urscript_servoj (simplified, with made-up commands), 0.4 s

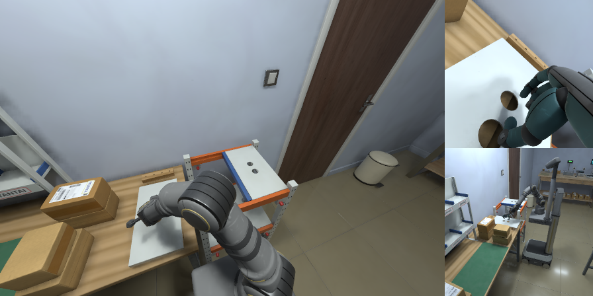R joints -41 29 5 112 -83 28 121, 449 299 67, 9 10 -99, 100 -3 9, 21, tips 14 15 90, 14 62 91, 5 36 62. Torso joints 527. Base. Camera 20 131 711, 73 -26 -63, -33 -94 0
servoj([-0.7157, 0.5049, 0.0863, 1.9484, -1.4411, 0.4885, 2.1077])
rq_move(187)
set_thumb([0.014, 0.015, 0.090])
set_index([0.014, 0.062, 0.091])
set_middle([0.005, 0.036, 0.062])
set_torso([0.527])
set_base([0.000, 0.000, 0.0000])

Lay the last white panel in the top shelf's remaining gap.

servoj([-0.7124, 0.5023, 0.0848, 1.9505, -1.4416, 0.4849, 2.1051])
rq_move(188)
set_index([0.013, 0.063, 0.091])
set_middle([0.005, 0.036, 0.063])
